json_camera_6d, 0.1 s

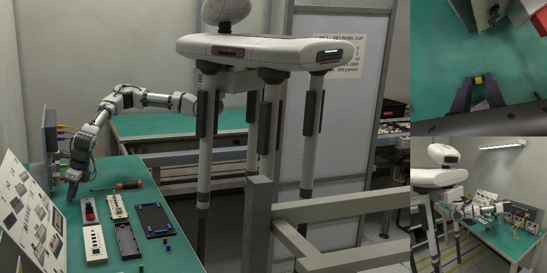R -490 220 1516, -30 91 28, 6 -28 96, 24. Base. Camera 677, 3 -96 -28
{"arm": {"position": [-0.490, 0.220, 1.516], "rotation": [-0.951, -0.306, -0.032, 0.057, -0.279, 0.959], "gripper": 0.024}, "base": [0.000, 0.000, 0.000]}

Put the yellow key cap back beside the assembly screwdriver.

{"arm": {"position": [-0.491, 0.220, 1.516], "rotation": [-0.953, -0.300, -0.032, 0.057, -0.284, 0.957], "gripper": 0.020}, "base": [0.000, 0.000, 0.000]}
